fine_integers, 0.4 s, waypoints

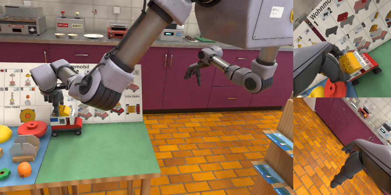R 490 -317 148, 0 0 -100, 100 0 0, 96, tips 15 -12 123, 26 105 124, 5 106 125, -16 106 122, -40 102 103. L 500 462 115, 0 0 -100, -94 33 0, 57, tips 15 -12 124, 24 -84 125, 5 -84 125, -12 -43 55, -28 -40 51. Base. Camera -393 585 597, 76 -49 -43, -52 -85 7
49024,-31667,14791,-22212,-22213,6,9600,1500,-1204,12307,2592,10542,12444,500,10633,12532,-1610,10618,12174,-3972,10202,10319,50029,46192,11489,-18167,25615,13,5717,1535,-1152,12439,2383,-8368,12541,500,-8372,12535,-1178,-4282,5548,-2770,-3996,5103,0,0,0

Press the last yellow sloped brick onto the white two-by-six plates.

49061,-31703,14812,-22215,-22216,3,9600,1499,-1201,12307,2591,10539,12445,500,10631,12533,-1610,10615,12175,-3972,10200,10320,49918,46121,11407,-18147,25612,-31,4229,1924,-5287,11264,2189,-6280,12239,500,-6261,12030,-1162,-4244,5582,-2749,-4003,5097,4,-1,-3
